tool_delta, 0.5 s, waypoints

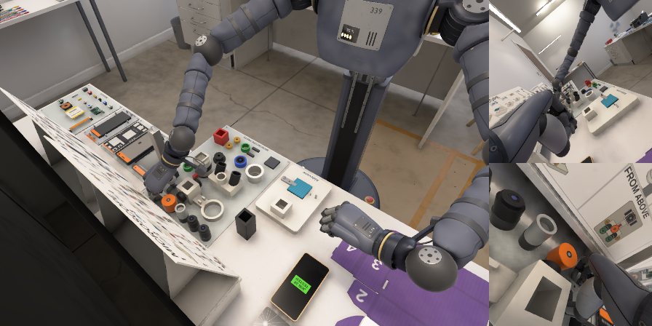R -298 757 533, -16 97 15, -69 0 -72, 13, tips 17 27 106, 18 67 107, 6 43 74, -10 40 65, -22 39 60. L 168 607 336, -33 87 38, 57 50 -65, 0, tips 21 -44 80, 18 -47 124, 6 -44 74, -10 -40 66, -22 -39 60. Base. Camera 754, -4 75 66, 100 5 0

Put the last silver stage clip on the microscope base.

R500499503500500500493t500505500i500496501m500500500r500500500l500500500 L501500500t501499501i500499501m500500500r500500500l500500501
